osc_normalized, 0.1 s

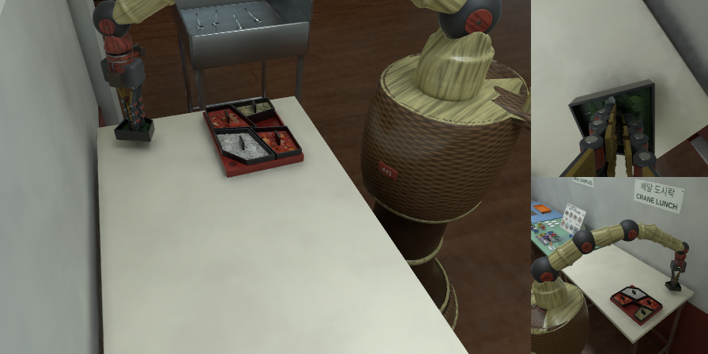R 653 -516 75, 0 -1 -100, 55 -83 1, 5. Base. Camera 983 460 745, -47 -58 -67, -78 62 0

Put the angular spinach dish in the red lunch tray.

[-0.040, 0.024, 0.088, 0.003, 0.004, -0.088, 1.00, 0.000, 0.000, 0.000]
